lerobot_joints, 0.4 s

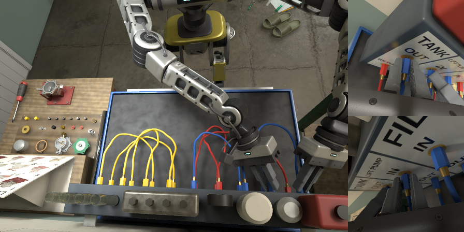R joints 99 -11 -108 41 72 -32 -81, 694 143 141, 78 40 -48, -7 -72 -69, 15. L joints 102 40 -104 64 111 -36 -154, 701 218 142, 70 -41 -59, -8 -86 50, 15. Torso joints 427. Base. Camera 735 -30 748, -38 -10 -92, 4 99 -12
{"right_j1.pos": 99.4, "right_j2.pos": -11.2, "right_j3.pos": -108.1, "right_j4.pos": 40.9, "right_j5.pos": 71.6, "right_j6.pos": -31.8, "right_j7.pos": -80.9, "right_grip.pos": 13, "left_j1.pos": 101.9, "left_j2.pos": 39.6, "left_j3.pos": -103.7, "left_j4.pos": 63.7, "left_j5.pos": 111.2, "left_j6.pos": -35.7, "left_j7.pos": -154.5, "left_grip.pos": 13, "t1.pos": 426.8, "forward.pos": 0.0, "left.pos": 0.0, "turn_left.pos": 0.0}

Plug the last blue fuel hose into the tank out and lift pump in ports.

{"right_j1.pos": 98.4, "right_j2.pos": -12.3, "right_j3.pos": -107.7, "right_j4.pos": 37.5, "right_j5.pos": 72.1, "right_j6.pos": -30.6, "right_j7.pos": -83.1, "right_grip.pos": 0, "left_j1.pos": 101.1, "left_j2.pos": 38.7, "left_j3.pos": -103.3, "left_j4.pos": 62.3, "left_j5.pos": 110.8, "left_j6.pos": -34.1, "left_j7.pos": -154.5, "left_grip.pos": 0, "t1.pos": 427.0, "forward.pos": 0.2, "left.pos": 0.0, "turn_left.pos": 0.0}
